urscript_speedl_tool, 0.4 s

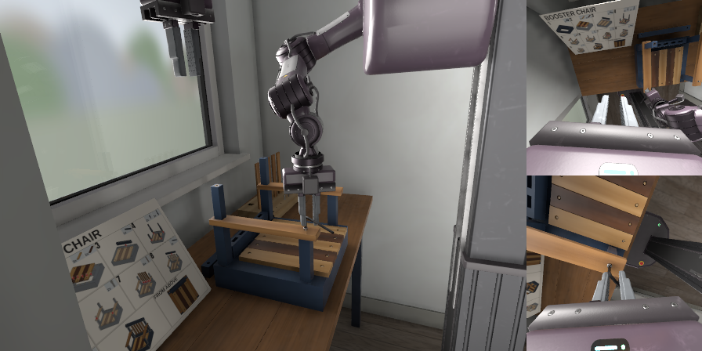R 85 307 653, 0 100 0, 100 0 -1, 17. L -127 -32 554, 0 100 0, 61 0 79, 20. Base. Camera 546, -2 29 96, 100 7 0

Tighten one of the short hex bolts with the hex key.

speedl(in_tool([-0.006, -0.010, 0.000, -0.01, 0.01, 0.71]), a=5) # right
rq_move(223) # right
speedl(in_tool([0.000, 0.000, 0.000, 0.00, 0.00, 0.00]), a=5) # left
rq_move(208) # left
set_base([0.000, 0.000, 0.000])
